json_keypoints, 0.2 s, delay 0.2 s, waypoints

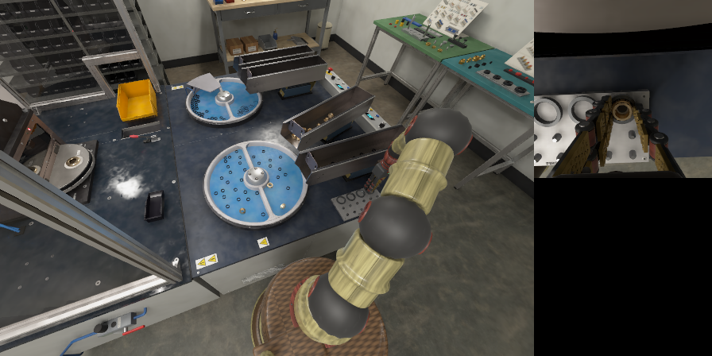R 406 -522 18, 0 0 -100, 0 -100 0, 30. Base. Camera 42 165 899, 55 -19 -81, -33 -94 0
{"arm": {"points": [406.5, -522.1, 137.5, 406.0, -496.5, 17.6, 406.2, -546.9, 17.5]}, "base": [0.0, 0.0, 0.000]}

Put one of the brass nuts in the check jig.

{"arm": {"points": [406.8, -523.4, 130.4, 406.6, -493.8, 10.4, 406.6, -552.9, 10.4]}, "base": [0.3, -0.1, 0.000]}
